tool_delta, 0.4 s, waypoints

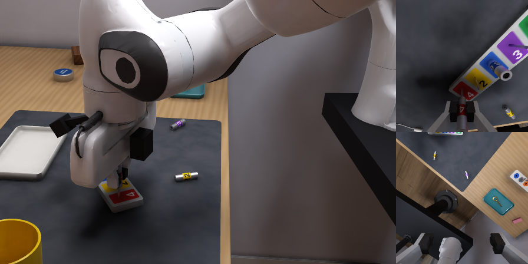R 59 179 1028, -4 98 -21, -58 15 80, 80. L -107 430 672, 0 100 -1, 35 1 94, 12. Camera 485, 2 46 89, 100 -4 0

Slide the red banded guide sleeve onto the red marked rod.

R500500500 L500500510500500500488
